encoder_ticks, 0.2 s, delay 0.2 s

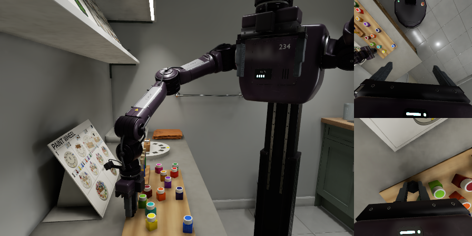R joints 69 27 -103 43 -60 3 -2, 576 -296 31, 0 0 -100, -93 -36 0, 26. L joints 141 16 -123 91 -74 48 158, 490 83 486, 0 0 -100, 0 100 0, 110. Torso joints 861. Base. Camera 999 236 470, -77 -61 -18, -63 78 1
2828,2361,877,2540,1364,2080,2021,26,3653,2226,652,3086,1201,2594,3842,110,861,0,0,2048

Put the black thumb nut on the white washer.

2860,2427,889,2616,1335,2068,2022,0,3653,2227,653,3087,1200,2593,3844,110,861,0,0,2048
